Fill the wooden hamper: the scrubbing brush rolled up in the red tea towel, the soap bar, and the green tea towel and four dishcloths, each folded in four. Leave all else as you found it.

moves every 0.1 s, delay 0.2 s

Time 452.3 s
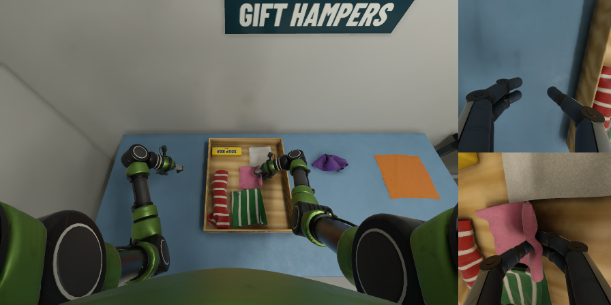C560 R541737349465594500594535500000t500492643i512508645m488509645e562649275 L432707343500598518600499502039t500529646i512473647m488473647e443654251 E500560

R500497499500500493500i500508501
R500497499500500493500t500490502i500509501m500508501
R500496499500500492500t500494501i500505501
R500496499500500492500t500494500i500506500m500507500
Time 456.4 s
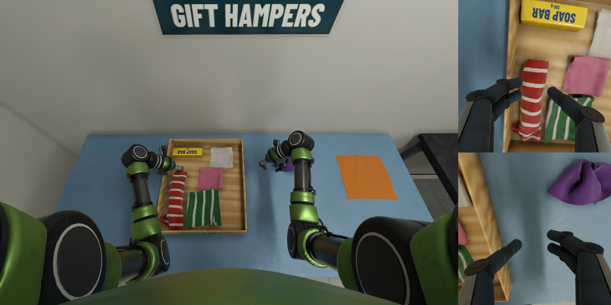C560 R551707348500600500600500500039t500471645i512527647m488527647e558653262 L432707343500598518600499502039t500529646i512473647m488473647e443654251 E500560

B502433500
B501435500
B501438500
B501441500
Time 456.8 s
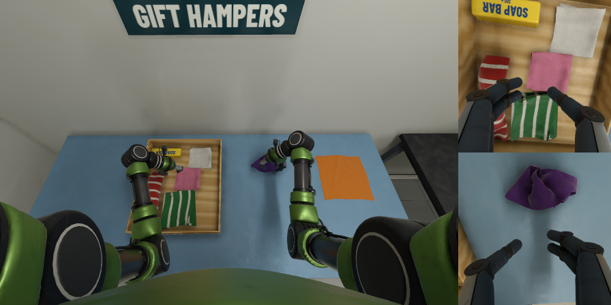C560 R550707348500600500600500500039t500471645i512527647m488527647e557652262 L432707343500598518600499502039t500529646i512473647m488473647e443654251 E500560

B501444500
B501449500
B501454500
B501460500
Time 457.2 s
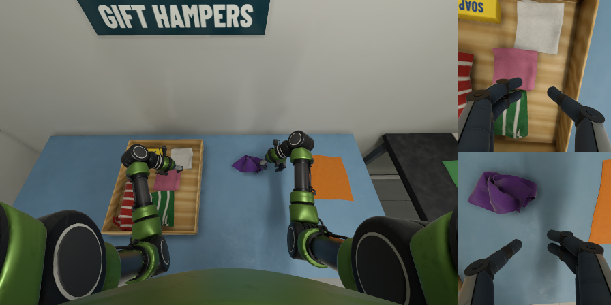C560 R550707348500600500600500500039t500471645i512527647m488527647e557653262 L432707343500598518600500502039t500529646i512473647m488473647e442654251 E500560

B501466500
B501473499
B500479500
B500486500
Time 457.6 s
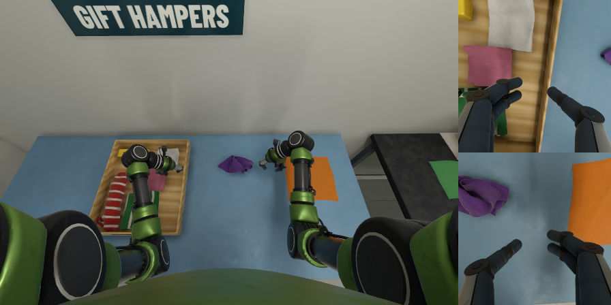C560 R550707348500600500600500500039t500471645i512527647m488527647e556652262 L431707343500598518600500502039t500529646i512473647m488473647e442654251 E500560

B500493500
hold
hold
hold
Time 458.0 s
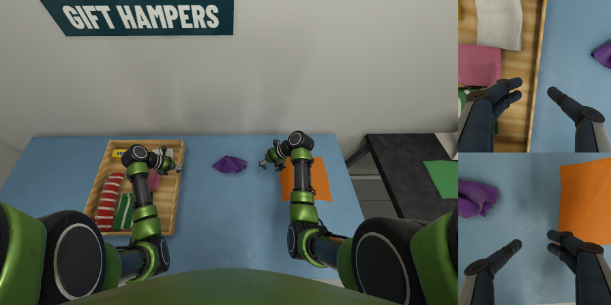C560 R550707348500600500600500500039t500471645i512527647m488527647e556653262 L431707343500598518600500502039t500529646i512473647m488473647e442654251 E500560

hold
hold
R497502502500504500500 L512500504499496500500
R491505505500507500500 L522502509498491499500
